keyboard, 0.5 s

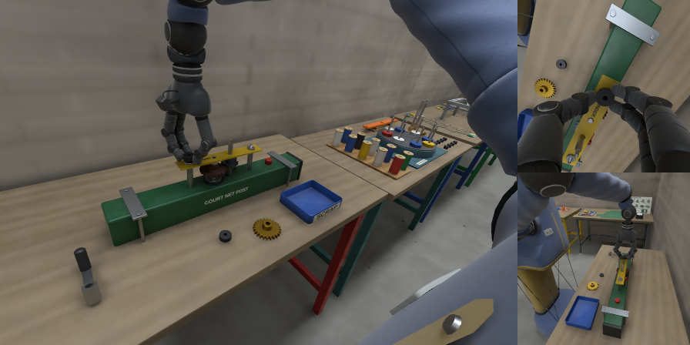R -139 293 550, 0 100 0, -87 0 50, 21, tips 0 -22 175, 15 22 178, -15 20 177. Camera 472, 6 51 86, 99 -11 0

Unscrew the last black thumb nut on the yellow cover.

> a1 w2 q51 x15 thumb 0 6 -2 index 0 -4 -2 middle 0 -4 -1
